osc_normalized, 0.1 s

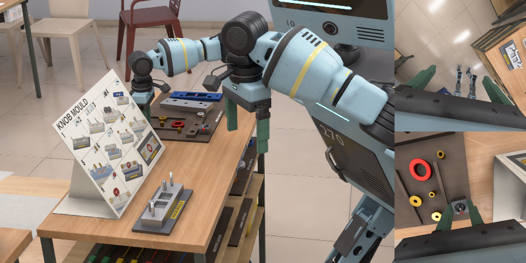R 418 -651 44, 0 1 -100, 59 81 1, 33. L 508 200 365, 0 0 -100, 0 -100 0, 110. Base. Camera 1074 1230 920, -37 -83 -42, -90 43 -5

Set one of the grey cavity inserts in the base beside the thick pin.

[-0.004, 0.006, 0.124, 0.000, 0.000, 0.000, 1.00, 0.000, 0.000, 0.000, 0.000, 0.000, 0.000, -1.00, 0.000, 0.000, 0.000]
